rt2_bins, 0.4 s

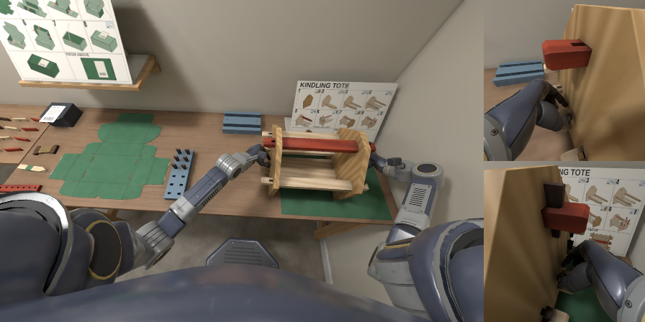R 469 -404 967, 2 58 -82, 100 -3 0, 5, tips 14 33 124, 15 63 125, 6 43 72, -10 41 64, -22 39 58. L 474 -86 962, 0 -65 -76, -100 0 0, 5, tips 14 -32 124, 16 -61 125, 7 -44 73, -10 -41 65, -21 -39 59. Base. Head 4 60. Camera 100 2 1604, 50 3 -87, 6 -100 0

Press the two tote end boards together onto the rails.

0 128 128 128 128 128 128 254 129 129 127 129 127 128 128 128 124 127 128 124 128 129 125 128 128 128 128 128 128 237 128 128 128 128 128 128 128 128 128 128 128 128 128 128 128 128 128 128 128 128
